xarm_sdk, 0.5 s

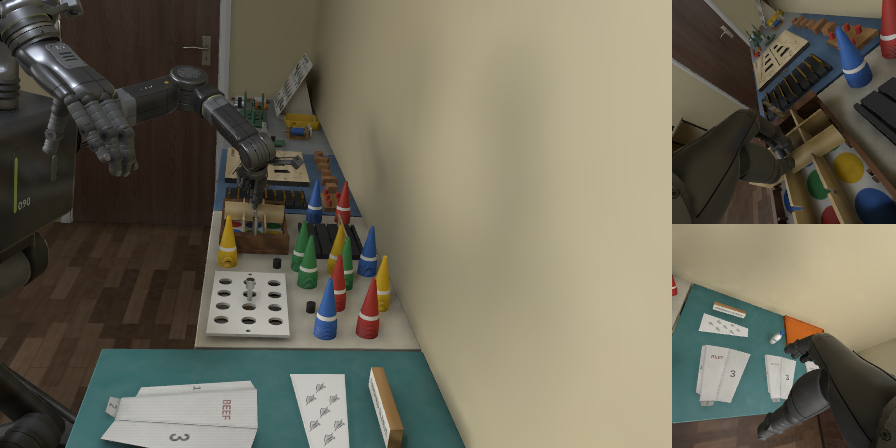R 401 -321 435, 0 0 -100, 99 -15 0, 96, tips 15 -12 123, 21 106 124, 4 106 125, -13 107 122, -28 104 102. L 394 473 90, -9 10 -99, 28 -95 -12, 0, tips 16 -41 124, 24 -54 126, 7 -54 125, -10 -43 55, -22 -42 51. Base. Camera 819 -1018 680, -12 92 -38, 98 17 10
right.set_servo_cartesian([400.6, -320.5, 434.7, 180.0, -0.2, 81.3])
right.set_gripper_position(850)
right.move_thumb(15.0, -12.0, 123.1)
right.move_index(21.1, 105.6, 124.2)
right.move_middle(3.9, 106.3, 125.3)
right.move_ring(-12.5, 106.7, 121.6)
right.move_little(-28.1, 104.4, 102.2)
left.set_servo_cartesian([394.3, 473.4, 89.8, -173.1, 3.3, 17.0])
left.set_gripper_position(0)
left.move_thumb(15.5, -40.6, 124.4)
left.move_index(24.0, -54.3, 125.7)
left.move_middle(7.3, -54.1, 124.8)
left.move_ring(-9.9, -42.9, 55.5)
left.move_little(-21.9, -42.1, 50.6)
base.move(0.0, 0.0, 0.0)

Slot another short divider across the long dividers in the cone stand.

right.set_servo_cartesian([400.5, -320.6, 434.7, 180.0, -0.2, 81.4])
left.set_servo_cartesian([394.1, 475.5, 86.5, -173.0, 3.3, 17.5])
left.move_thumb(17.9, -62.6, 115.1)
left.move_index(21.8, -45.1, 122.3)
left.move_middle(5.8, -44.1, 119.9)
left.move_ring(-10.0, -43.1, 55.2)
left.move_little(-21.4, -41.7, 51.0)
